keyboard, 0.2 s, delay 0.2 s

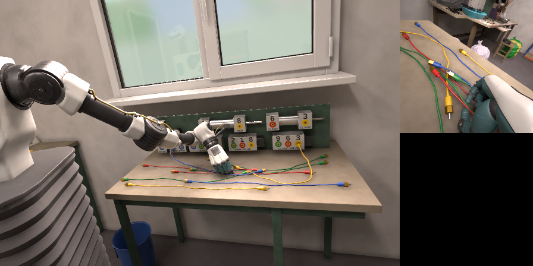R 69 482 917, 34 94 3, 12 -1 -99, 3, tips 18 33 106, 18 57 108, 6 43 74, -10 40 66, -22 39 59. Base. Camera 478, -4 29 96, 99 14 0

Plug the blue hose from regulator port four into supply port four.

> x3 thumb 0 -3 1 index -1 3 1 ring 0 0 1 little 0 0 1
